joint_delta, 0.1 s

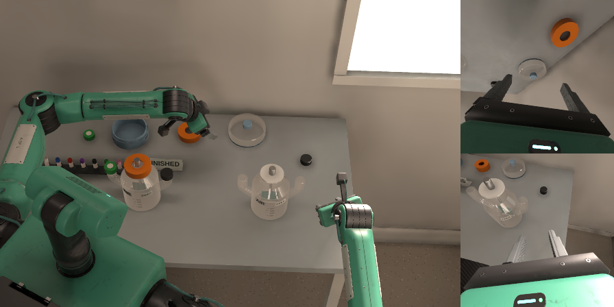R joints 45 71 -37 108 -92 58 -21, 620 -372 175, 54 44 -71, 72 -69 12, 46. L joints 86 28 -85 92 58 -71 27, 738 74 165, 57 -13 -81, 56 78 27, 100. Torso joints 557. Base. Camera -417 -600 1641, 56 29 -77, 47 -88 1

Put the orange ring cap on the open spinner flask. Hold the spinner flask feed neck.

R459458534414677470286500 L485483527402567440609500
